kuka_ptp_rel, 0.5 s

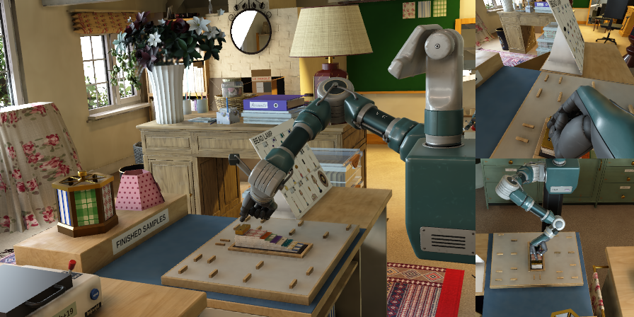R joints 116 25 -127 109 -111 95 6, 577 -151 101, 58 -4 -81, -6 -100 0, 0, tips 22 45 81, 17 48 125, 6 44 75, -10 40 67, -22 38 60. Torso joints 559. Camera -43 1227 597, 40 -89 -21, -91 -40 -6

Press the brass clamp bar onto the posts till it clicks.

PTP_REL {A1 -1.10, A2 -0.30, A3 -0.42, A4 -0.27, A5 -0.81, A6 -0.39, A7 0.77}
